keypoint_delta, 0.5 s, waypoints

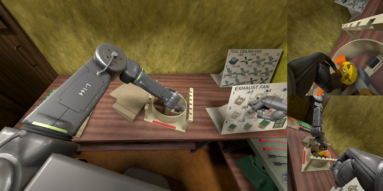R 397 331 198, -26 95 16, -50 -27 82, 0, tips 18 37 68, 14 40 105, 5 37 63, -9 34 55, -19 32 50. L 149 509 409, -10 97 22, -35 17 -92, 4, tips 16 -26 91, 17 -49 92, 5 -38 53, -9 -36 47, -18 -35 43. Base. Head 14 49. Camera 1413, 0 75 66, 100 0 0

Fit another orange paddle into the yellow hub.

R499499500t500500501i500500500m500500500r500500501l500500501 L499501501499499503495501495t501492497i501508496m500500501r500500500l500500500 B500500500
